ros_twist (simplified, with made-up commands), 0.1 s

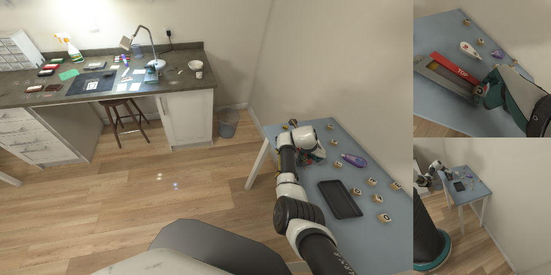R 605 -291 873, 0 -2 -100, 46 -89 1, 13, tips 15 27 124, 15 64 126, 6 45 63, -10 43 56, -22 42 51. Base. Head 18 50. Camera 68 21 1519, 61 20 -77, 31 -95 0

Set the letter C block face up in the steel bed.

twist: {linear: {x: -0.005, y: -0.002, z: 0.016}, angular: {x: 0.00, y: 0.00, z: 0.00}}
gripper: {position: 0.017}
thumb: {thumb_x: 0.000, thumb_y: -0.023, thumb_z: 0.001}
index: {index_x: -0.001, index_y: 0.025, index_z: 0.000}
middle: {middle_x: 0.000, middle_y: 0.000, middle_z: 0.000}
ring: {ring_x: 0.000, ring_y: 0.000, ring_z: 0.000}
little: {little_x: 0.000, little_y: 0.000, little_z: 0.000}
cmd_vel: {linear: {x: 0.000, y: 0.000}, angular: {z: 0.00}}
head: {pan: 0.00, tilt: 0.00}
